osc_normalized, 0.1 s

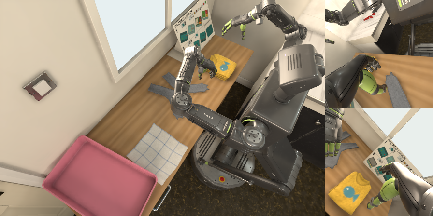R 379 -351 267, 0 0 -100, 96 27 0, 96, tips 15 -12 123, 21 106 124, 4 106 125, -13 107 122, -28 104 102. L 383 -86 140, -1 -1 -100, 69 73 -1, 54, tips 15 -12 125, 21 -80 125, 4 -82 125, -12 -82 122, -28 -85 109. Base. Camera 175 624 980, 30 -39 -87, -80 -60 -1

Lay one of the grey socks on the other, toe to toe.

[0.000, 0.000, 0.000, 0.000, 0.000, 0.000, -1.00, 0.000, 0.000, 0.000, 0.000, 0.000, 0.000, 0.000, 0.000, 0.000, 0.000, 0.000, 0.000, 0.000, 0.000, 0.000, -0.001, -0.024, -0.052, 0.001, 0.001, -0.025, 0.11, 0.000, -0.017, 0.000, 0.000, 0.026, 0.000, 0.000, 0.025, 0.000, 0.000, 0.013, 0.000, 0.000, 0.009, 0.001, 0.000, 0.000, 0.000]
